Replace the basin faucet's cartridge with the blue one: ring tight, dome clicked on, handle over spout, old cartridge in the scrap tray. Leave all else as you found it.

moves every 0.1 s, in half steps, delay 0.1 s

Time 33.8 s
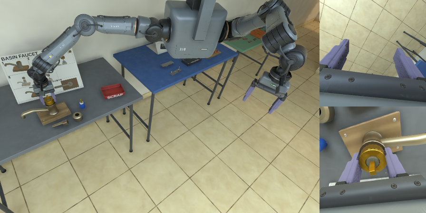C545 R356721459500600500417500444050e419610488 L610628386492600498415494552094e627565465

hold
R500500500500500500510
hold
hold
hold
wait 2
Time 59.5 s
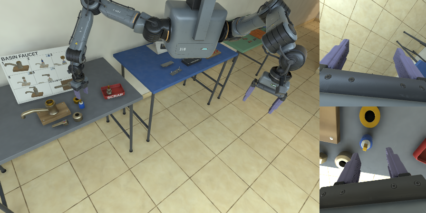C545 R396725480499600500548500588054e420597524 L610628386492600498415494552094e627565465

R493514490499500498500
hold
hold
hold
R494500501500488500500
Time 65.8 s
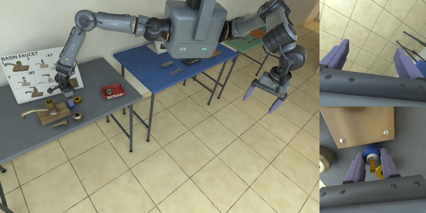C545 R377742478500600500437500577034e417610500 L610628386492600498415494552094e627565465

R498450501500504500500
R498428501500522500500
R500418500500542500500e507452548
R499416498499556498500e510456554
R496420497499562498500
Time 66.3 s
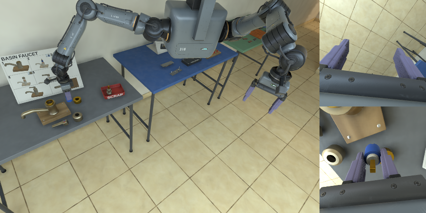C545 R377725478499600500455500589034e418600509 L610628386492600498415494552094e627565465

R491430491499564498500
R484442481502564499500
R469458471502564499500
R459472460500564500500
R452486451500564500500
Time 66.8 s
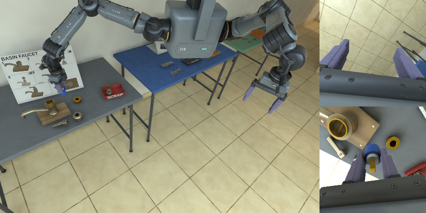C545 R371709473500600500515500599034e419595514 L610628386492600498415494552094e627565465

R446494445500564500500
R444500444500560500500
R447504451500554500500
R468516469501534502500
R487524489501514502500
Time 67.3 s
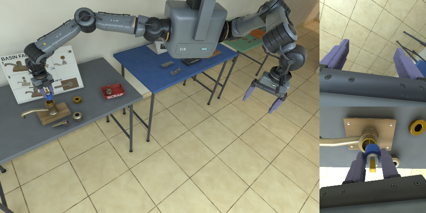C545 R357708459501600500565500576034e417609497 L610628386492600498415494552094e627565465

R495520498
R497508499
hold
hold
hold
R500500500
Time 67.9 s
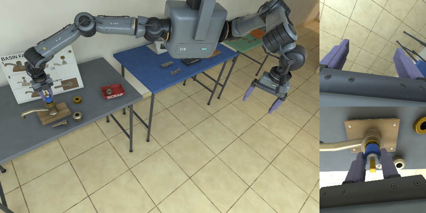C545 R356712459500600500567500574034e418613493 L610628386492600498415494552094e627565465

R500502500501502502500
R498506501
R498508501
R500510500
R500510500
R500510500
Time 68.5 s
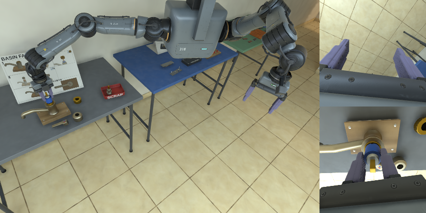C545 R356714459499600500568500573034e418614493 L610628386492600498415494552094e627565465

R500510500
R500510500
R500512500
R500512500
R500510500
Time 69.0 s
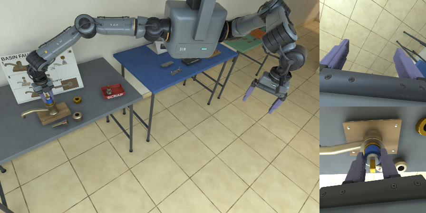C545 R356717459500600500568500573034e418615492 L610628386492600498415494552094e627565465

R498510501
R498510501
R500508500
R500504500
hold
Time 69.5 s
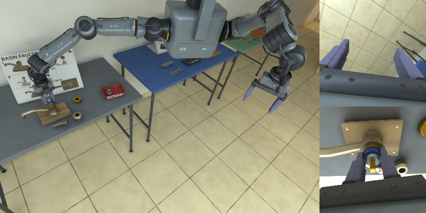C545 R356719459500600500568500573034e418616491 L610628386492600498415494552094e627565465

hold
R500502500501500502512
hold
R500504500500500500500
hold
R500500500
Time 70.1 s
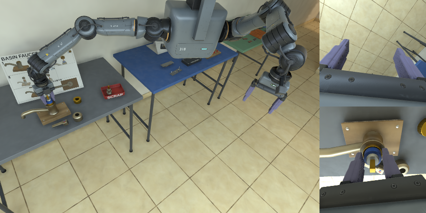C545 R356720459499600501568500573046e418616491 L610628386492600498415494552094e627565465

hold
R500486500500500500520
R500466500
R503442505500496500500
R510424515500490500500
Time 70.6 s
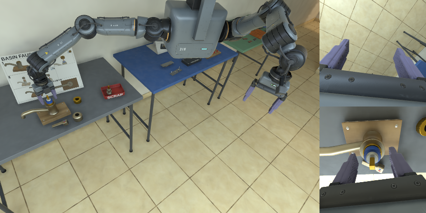C545 R356716459499600501568500573066e418615492 L610628386492600498415494552094e627565465

R526434532500476500500e498444569
R545466556500458500500e503438589
R561494574501448497500e511440594
R566500578501444497500e518442586
R563504573499444498500
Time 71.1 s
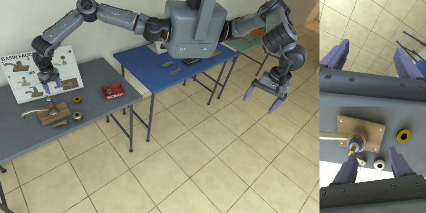C545 R366704470499600501544500590066e418599512 L610628386492600498415494552094e627565465

R559514571500442500500
R553528563500440500500
R544546549499440498500
R529564534499442498500
R516582519502442499500
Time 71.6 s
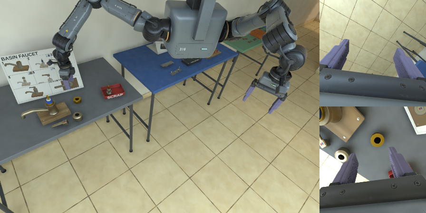C545 R381710488499600500489500599066e423589526 L610628386492600498415494552094e627565465

R506592508500444500500e479548464
R504594503500448500500
R501580502500460500500
R499558498500474500500
R497532499500484500500
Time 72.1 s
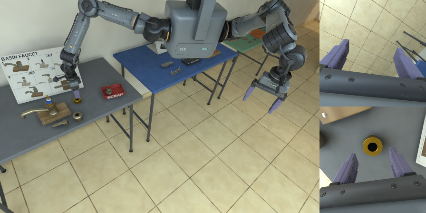C545 R383734491500600500443500582066e418600515 L610628386492600498415494552094e627565465

R500512500
hold
hold
R500514500
R500528500
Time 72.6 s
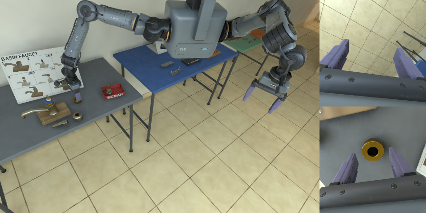C545 R383738491500600500437500578066e418603513 L610628386492600498415494552094e627565465

R502536499
R498534501
R498528501
R500522500
R500512500
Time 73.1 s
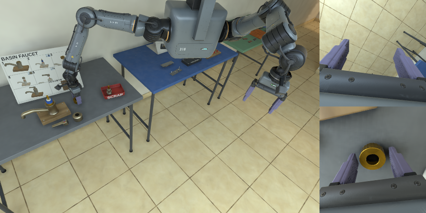C545 R383746491500600500437500578066e417609507 L610628386492600498415494552094e627565465

hold
hold
hold
hold
hold
R500500500498500501460
